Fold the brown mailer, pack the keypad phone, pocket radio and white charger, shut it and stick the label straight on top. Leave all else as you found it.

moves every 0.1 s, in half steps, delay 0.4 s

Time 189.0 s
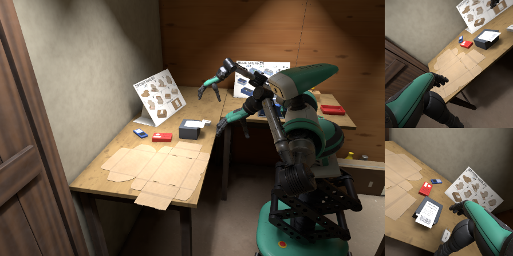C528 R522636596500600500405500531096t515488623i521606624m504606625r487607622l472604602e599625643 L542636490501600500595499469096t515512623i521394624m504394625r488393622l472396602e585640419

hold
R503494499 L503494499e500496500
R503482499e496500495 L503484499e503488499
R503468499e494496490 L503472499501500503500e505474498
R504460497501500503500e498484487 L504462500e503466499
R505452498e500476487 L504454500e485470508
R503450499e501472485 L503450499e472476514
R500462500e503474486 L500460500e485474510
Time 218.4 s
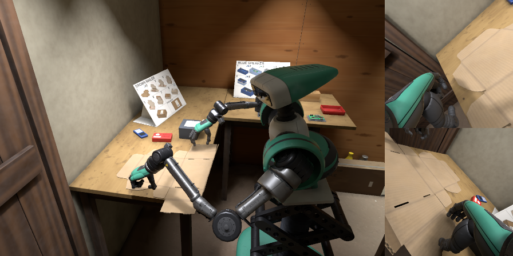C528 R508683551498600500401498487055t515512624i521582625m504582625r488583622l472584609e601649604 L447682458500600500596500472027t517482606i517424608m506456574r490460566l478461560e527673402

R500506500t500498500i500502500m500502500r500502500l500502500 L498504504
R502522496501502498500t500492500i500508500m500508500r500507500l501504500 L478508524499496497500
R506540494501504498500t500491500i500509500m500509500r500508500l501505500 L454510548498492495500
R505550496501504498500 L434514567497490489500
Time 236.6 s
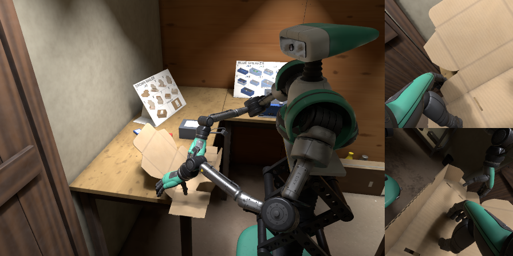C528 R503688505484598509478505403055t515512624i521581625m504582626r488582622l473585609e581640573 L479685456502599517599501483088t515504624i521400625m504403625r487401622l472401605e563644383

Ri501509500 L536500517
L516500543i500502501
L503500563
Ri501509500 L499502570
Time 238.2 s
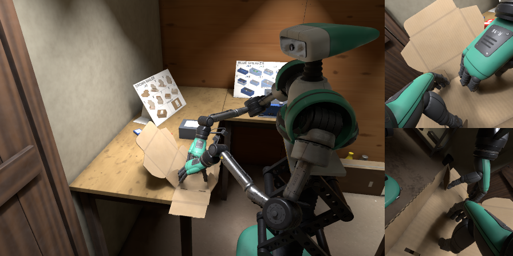C528 R503688506484598509478506403055t515512624i521582625m504582626r488582622l473585609e581640573 L499685477503599516598500483086t515504625i521403625m504403625r487401622l472401605e567652393

Ri501510500 L487502443t500494501i499505501
L488498441
Ri501510499 L495490438t499504498i500497499m500498500
L502480433t499506498
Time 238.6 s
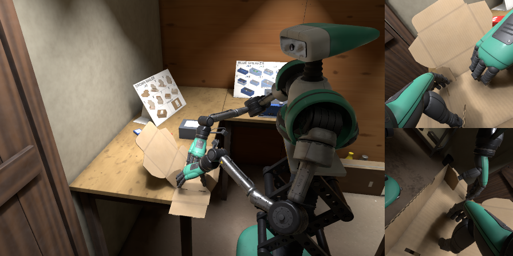C528 R503688505484598509478505403055t515512624i521581626m504582626r488582622l473585609e581640573 L498685469502599516599500483086t516503625i522402625m504403625r487401622l472401605e569649386

Ri501510499 L513468430e520440433
L522460434
L515472460t500501500
hold
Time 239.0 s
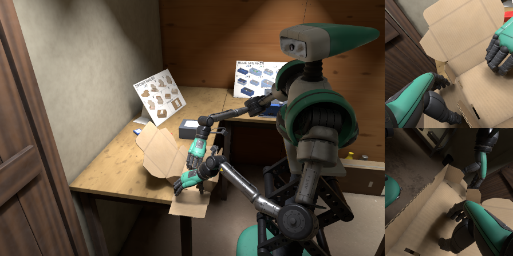C528 R503688505484598509478505403055t515512624i521581626m504582626r488582622l473585609e581640573 L496684455502599516598500483078t516498626i521406626m504404625r487401622l472401605e572643376

L498500499
hold
Ri502509501 L501502498501500503500t500497500i500504500m500503500r500503500l500501500
L509502491500500516500t500491500i500509500m500508500r500509500l500505502
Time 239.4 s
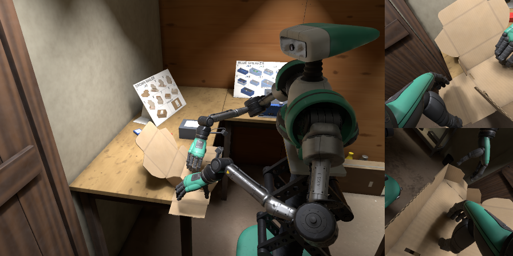C528 R503688505484598509478506403055t515512624i521582625m504582626r488582622l473585609e581640573 L499678443502599516598501483087t515504624i521402625m504402625r487401622l472401605e576631364

L520504484500502530500t500496501i500502501m500501500r500507500
L526506482501502537500t501484501i500508501m500504500r500506500l500506503
Ri501510500 L527506483501502537500t500497500i500504500m500503500l501505502
L527506483500502538500t500499499i500502499m500505500r500504500
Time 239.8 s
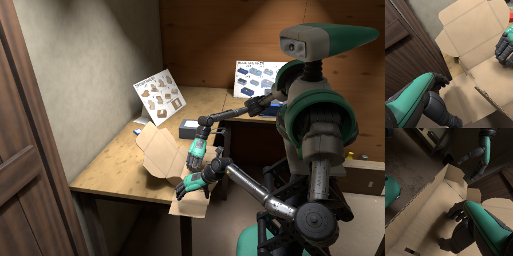C528 R503688506484598509478506403055t515512624i521582625m504582626r488582622l473585609e581640573 L499677443502599517598501483086t515504624i521403625m504403625r487402622l472402606e577631364

L526506482502502539500t500502499i500501499m500505500
L526508482502500539500t500492500i500504500r500502500
L524510481500500538500t501477498i500512500m500506499
Ri500510500 L524510481500500538500t500497500i500502500m500501500
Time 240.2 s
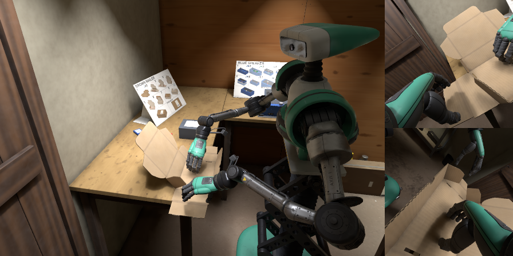C528 R503688506484598509478505403055t515512624i521582626m504582626r488582622l473585609e581640573 L504678439478596517595525482066t515491625i521412626m504408625r487410622l472408608e589627359

L522512480501500537500t500507500i500497500e640550621
L516528483499500527500
L507546490498500517500
L496548498499500511500
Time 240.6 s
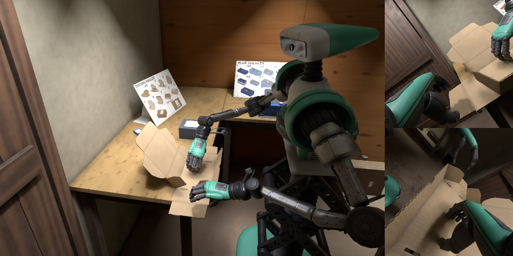C528 R503688506484598509478505403055t515512624i521582626m504582626r488582622l473585609e581640573 L508679436451585518583552481056t515486625i521416626m504413625r488413622l473410609e613633365

L482540504
L465526506502500501500
Ri502509500 L456512506
L459500505
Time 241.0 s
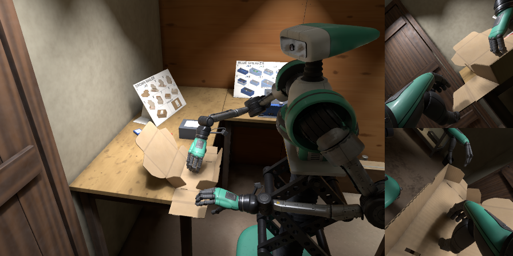C528 R503688506484598509478506403055t515512624i521582626m504582626r488582622l473585609e581640573 L511683432434573518570568480064t515492625i521414626m504413625r488413622l473410609e637644395

L477484501
L493468501
L498452504499500497500
L497442510500500496500
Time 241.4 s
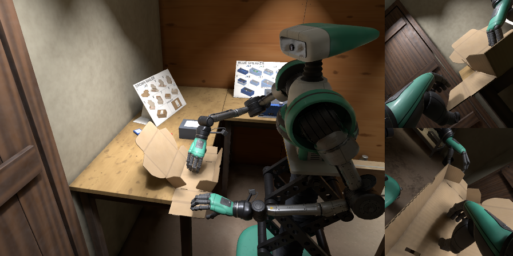C528 R503688506484598509478505403055t515512624i521582626m504582626r488582622l473585609e581640573 L506689434433572518569570480064t515493625i521414626m504413625r488413622l473410609e633651405

Ri501509500 L498432521499500493500t499499500e428444384
L500428534498500492500e424452409
L503430549498500492500e424468439
L506436560498500492500e429492471
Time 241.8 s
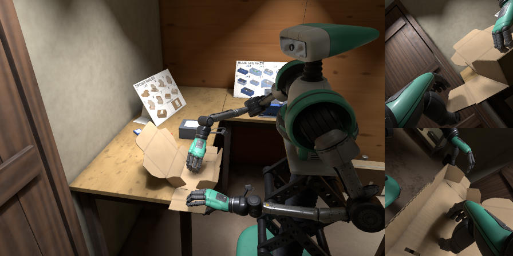C528 R503688506484598509478505403055t515512624i521582626m504582626r488582622l473585609e581640573 L502682434433572518569569480066t516494625i521414626m504413625r488413622l473410609e627647388

Ri501506500 L508444570497500494500e439518499
Ri501505500 L509458575498500495500t501497500e449540527
L511468581e462554550
Ri501504500 L511478581t502497499e473558563
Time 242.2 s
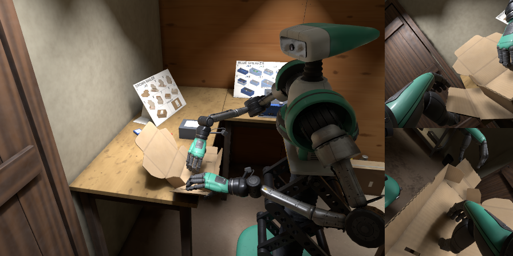C528 R503688505484598509478505403056t515512624i521584625m504582626r488582622l473585609e581640573 L503668441437576517573565480066t514494625i521413626m504413625r488413622l473410609e611638369

L510490574e484552564
Ri501504500 L508498557e490538552
Ri501503500 L504500531t502499500
L498500499t503500501
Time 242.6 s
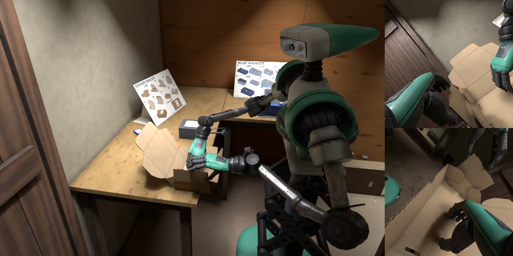C528 R503688505484598509478505403056t515512624i521584625m504582626r488582622l473585609e581640573 L505659457440579516576562479065t514494624i521413626m504413625r488413622l473410609e600645373

Ri501502500 L495500468
L490502447
Ri501501501 L488506439
L488512439t501501500
